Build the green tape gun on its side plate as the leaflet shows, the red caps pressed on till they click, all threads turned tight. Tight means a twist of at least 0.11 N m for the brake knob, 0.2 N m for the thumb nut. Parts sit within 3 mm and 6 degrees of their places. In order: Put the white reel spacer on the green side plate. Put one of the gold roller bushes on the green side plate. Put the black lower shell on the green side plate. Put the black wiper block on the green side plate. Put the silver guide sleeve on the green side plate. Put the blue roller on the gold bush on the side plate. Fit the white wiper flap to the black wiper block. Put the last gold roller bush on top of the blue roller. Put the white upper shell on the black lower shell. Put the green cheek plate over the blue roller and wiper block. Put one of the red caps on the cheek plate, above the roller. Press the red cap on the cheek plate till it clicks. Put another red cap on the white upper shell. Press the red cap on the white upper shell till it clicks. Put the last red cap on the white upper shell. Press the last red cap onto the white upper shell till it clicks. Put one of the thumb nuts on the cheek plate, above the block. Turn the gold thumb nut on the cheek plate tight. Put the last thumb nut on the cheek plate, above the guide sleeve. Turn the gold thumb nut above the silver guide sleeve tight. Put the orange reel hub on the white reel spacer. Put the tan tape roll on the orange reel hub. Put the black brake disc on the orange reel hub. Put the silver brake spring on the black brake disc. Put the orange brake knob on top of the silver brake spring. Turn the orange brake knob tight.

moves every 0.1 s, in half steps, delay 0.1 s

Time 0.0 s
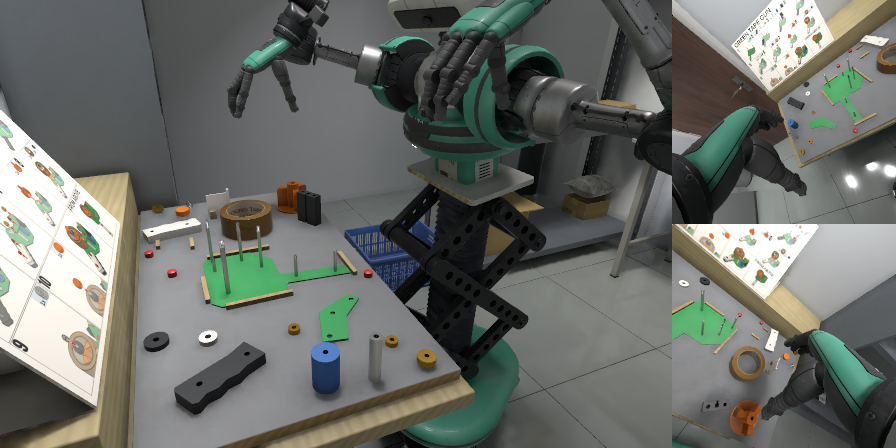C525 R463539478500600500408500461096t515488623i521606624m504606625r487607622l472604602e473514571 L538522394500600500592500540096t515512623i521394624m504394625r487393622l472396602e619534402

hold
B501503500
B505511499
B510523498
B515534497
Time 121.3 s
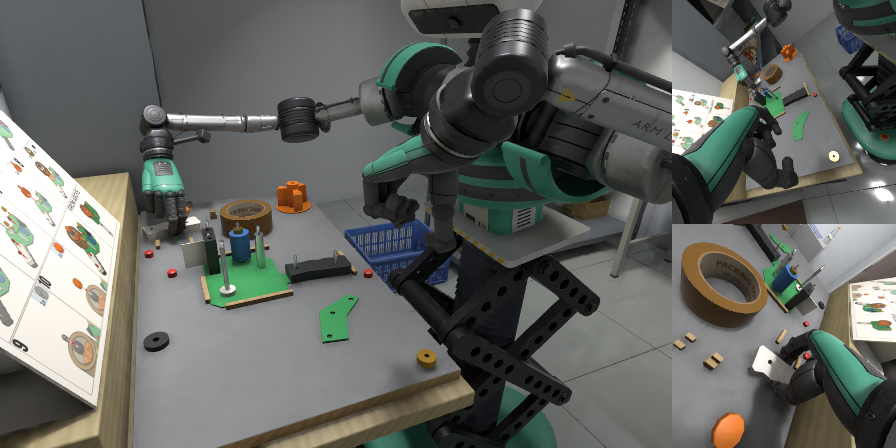C525 R411593462490599493548499412030t515524624i524569625m506569625r490540561l479540555e475554522 L517552362499600499551500414024t516480606i516426608m506457574r490460566l478461560e604533330

R512400495500502498500r500501497l500501498
R534404483500504498500e498470518
R557420471500506500500
R578448458500508500500i499488497r500501498l500501498
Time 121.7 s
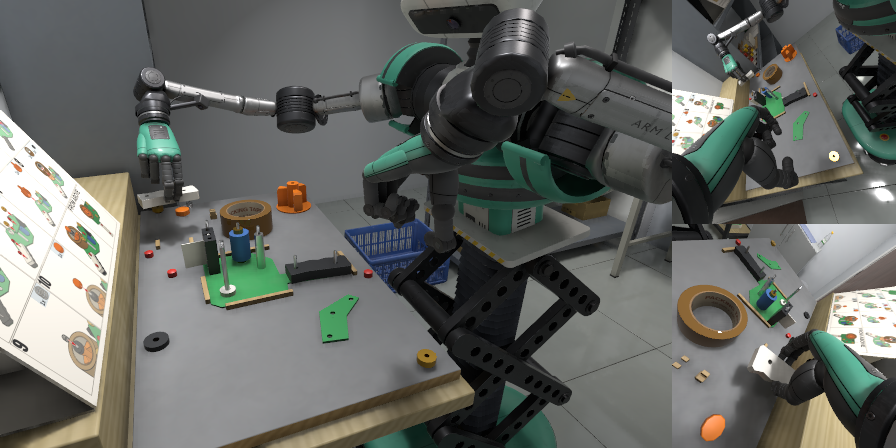C525 R415574461490599493546499411030t515524624i523569625m506568625r490541558l478541553e474548524 L517552361499600499551500414024t516480606i516426608m506457574r490460566l478461560e604533330

R590476452500510498500
R597492448500510498500
R599498446500510500500
R599500446500510500500t502524493r500502499e512508523
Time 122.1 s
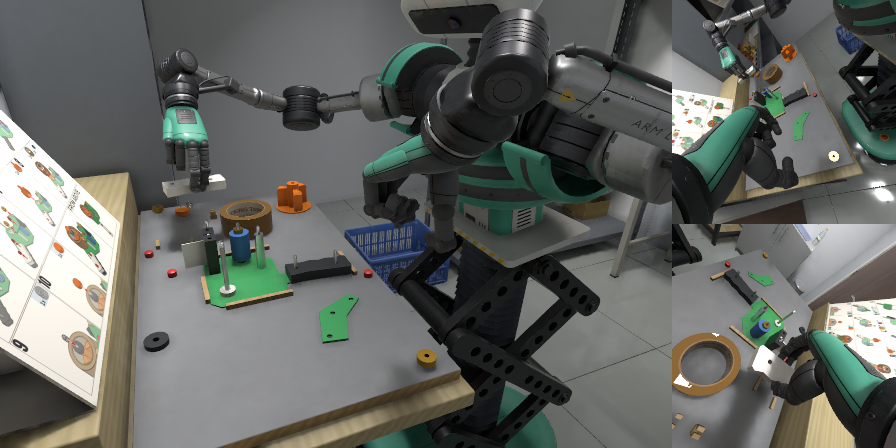C525 R433567451489599495540500409030t515524624i524569625m506568625r490542556l478542551e477550532 L517552362499600499551500414024t516480606i516426608m506457574r490460566l478461560e604533330

R599500446498510498500e509504515
R599500446498510498500
R601500446498510498500
R599500446498510498500
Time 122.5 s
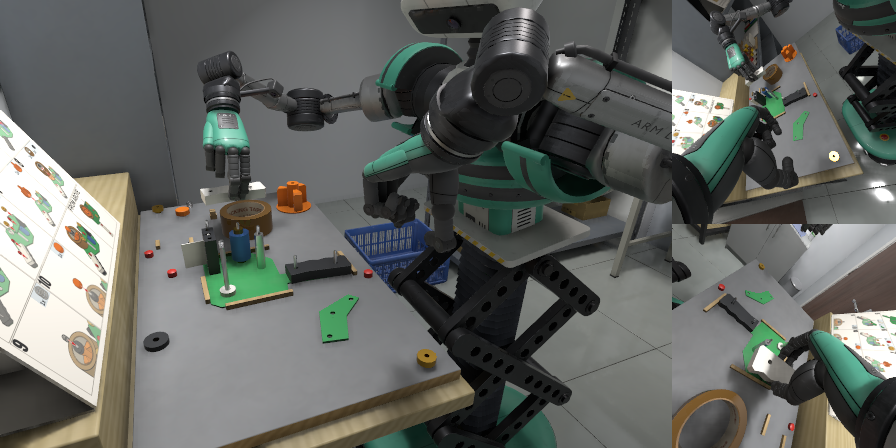C525 R457567439489599496532500405030t515524624i524569625m506568625r490543556l478542551e479552534 L517552362499600499551500414024t516480606i516426608m506457574r490460566l478461560e605533330

R597498446500510500500
R597502446500510500500
R595508448498510498500
R582528457498508498500
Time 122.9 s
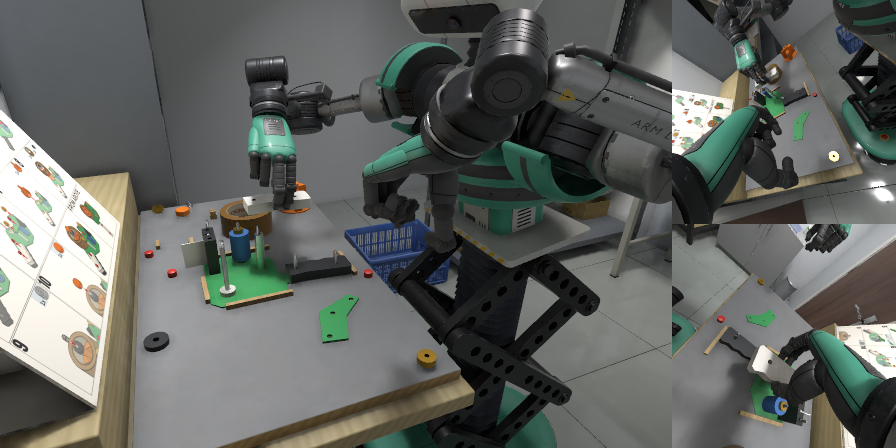C525 R476567429489599497526500403030t515524624i524569625m506568625r490543556l478542551e477553530 L517552362499600499551500414024t516480606i516426608m506457574r490460566l478461560e605533330

R565550465498506500500e498518480
R540562479
R519560492
R506538499500500500500
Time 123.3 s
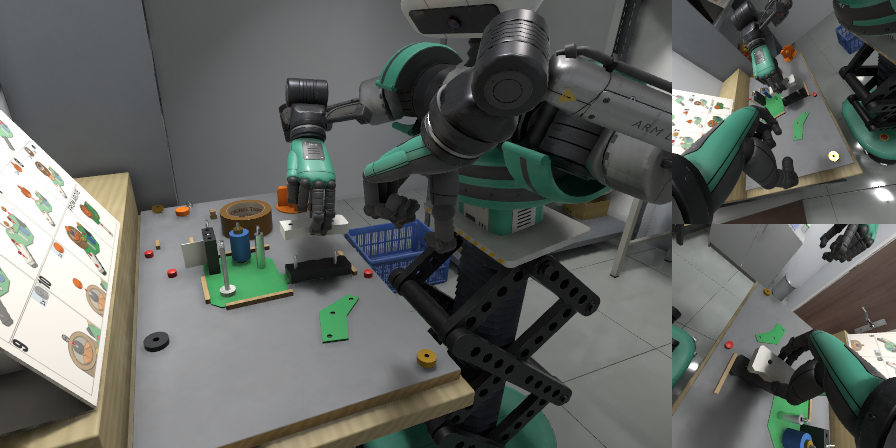C525 R490578421489599497521499402030t515524624i524569625m506568625r490543556l478542551e477558525 L517553361499600499551500414024t516480606i516426608m506457574r490460566l478461560e604533330

R502514500
hold
hold
R498508500500498498500
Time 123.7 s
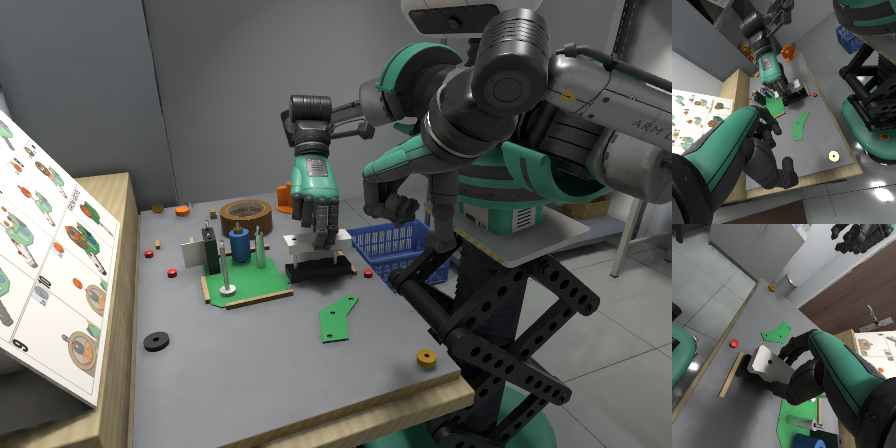C525 R490582421489599497521499402030t515524624i524569625m506568625r490543556l478542551e477559526 L517552362499600499551500414024t516480606i516426608m506457574r490460566l478461560e604533330

R498516500500494496500t501523493m500489497
R498516500
R500514500
R500518500
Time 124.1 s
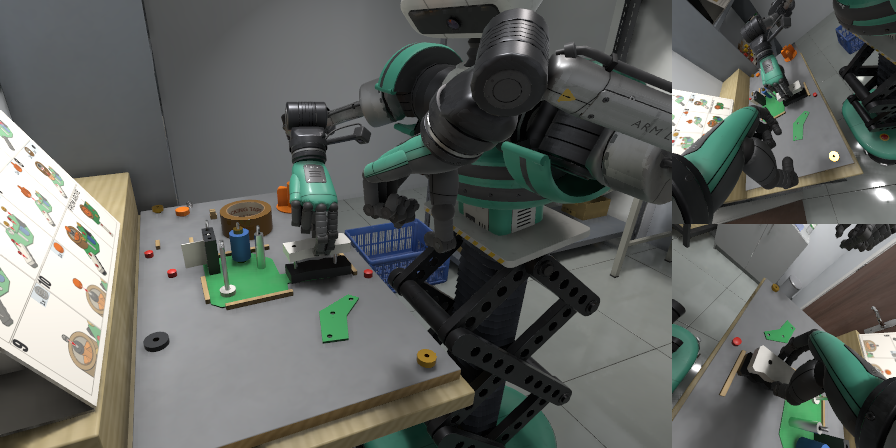C525 R490585421491600497524499403030t514524624i524569625m506569626r490543556l478542551e478560526 L517552362499600499551500414024t516480606i516426608m506457574r490460566l478461560e604533330

R500526500
R500526500t502521494i499489497m500489496
R500522500m500490496
R500512500
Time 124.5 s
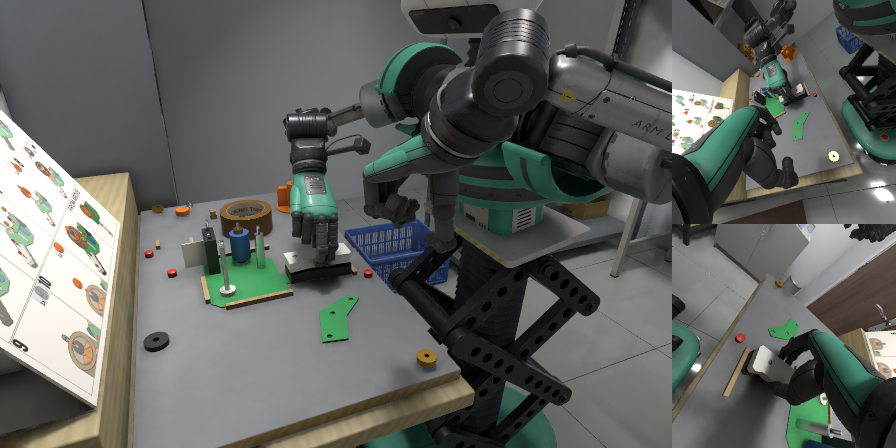C525 R490590421491600497524499403030t515524624i524569625m507569626r490543556l478542551e479562527 L517552361499600499551500414024t516480606i516426608m506457574r490460566l478461560e605533330

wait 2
Rt501516496i499492498m499492497
R500498500t500505499i500497499m500497499
R500496500t500499500i500501500m500501500
R500492500t500499500i500501500m500501500
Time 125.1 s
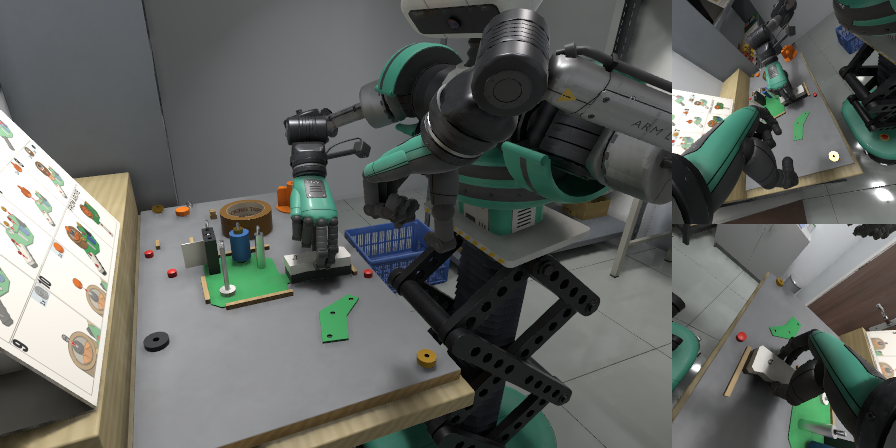C525 R490591421491600497524499403031t515523624i524569625m507569625r490543556l478542551e480562527 L517552361499600499551500414024t516480606i516426608m506457574r490460566l478461560e604533330

R500478500t500499500i500502500m500502500
R500468500t500498500i500502500m500502500
R502476500t500495500i500505500m500505500r500499501l500499501
Rt500496500r500499502l500500503
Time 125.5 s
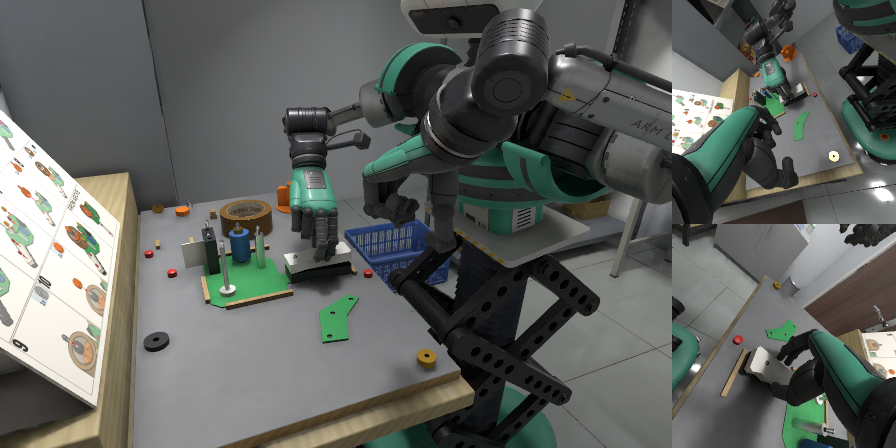C525 R490586421491600497524499403037t515520624i524573625m507573625r490543556l478542551e478561526 L517552362499600499551500414024t516480606i516426608m506457574r490460566l478461560e604533330

R500500502r500498506l500499504
Rr500499504l501497504
Rl500500502
Rt500497501i499505501m499496498r500500502l500500501
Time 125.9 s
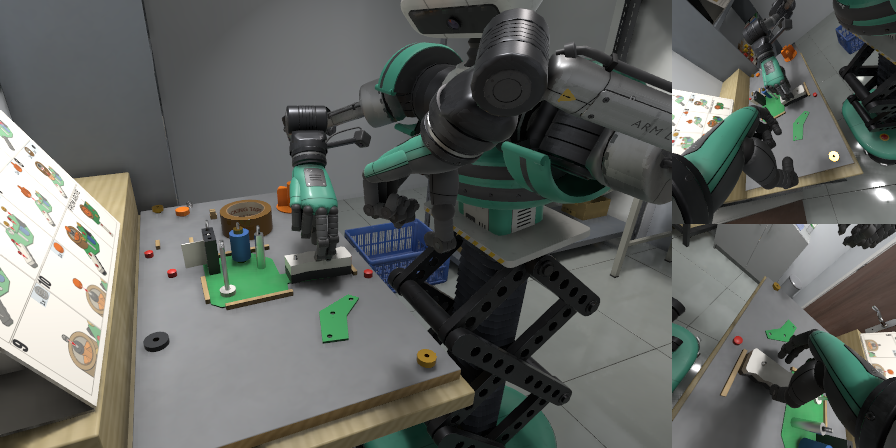C525 R490586421491600497524499403043t515518624i524576625m507576625r490541561l478540555e478561526 L517552362499600499551500414024t516480606i516426608m506457574r490460566l478461560e604533330

Rt500488502i496514502m498482488
Rt500478501i495520501m499470468r500500502l501500501
Rt501475498i495524497m500474458r500500502l501499503
Rt500482497i494517497m501486463
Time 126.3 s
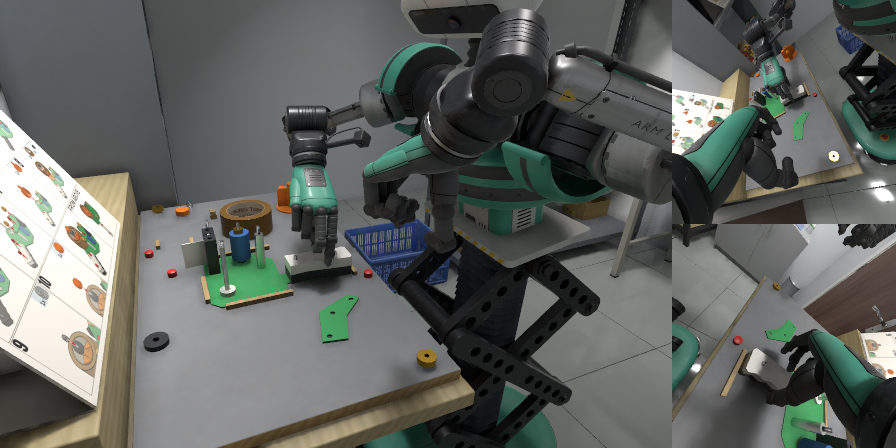C525 R490586421491600497524499403055t515501626i520593627m505551604r490541562l478540556e479561526 L517552361499600499551500414024t516480606i516426608m506457574r490460566l478461560e604533330

Rm501497484r500500502l501499503
Rt500496499m501498493l500500501
Rm500500496r500500502l500500501
Rr500499501
